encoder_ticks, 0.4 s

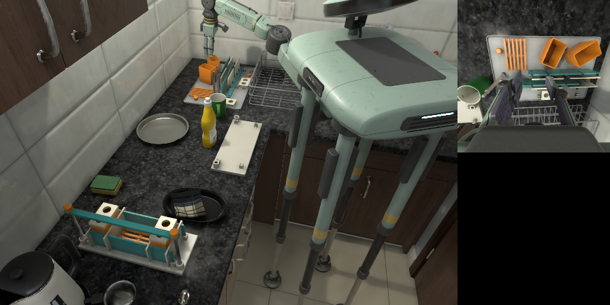R joints -8 111 -92 39 102 -100 -15, 832 323 220, 10 4 -99, 89 -45 7, 45. Torso joints 612. Base. Camera -719 579 907, 74 -17 -65, -22 -98 0
1962,3315,1003,2494,3213,910,1872,45,612,0,0,2048

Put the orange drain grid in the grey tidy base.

1963,3295,1010,2516,3209,933,1895,85,612,0,0,2048
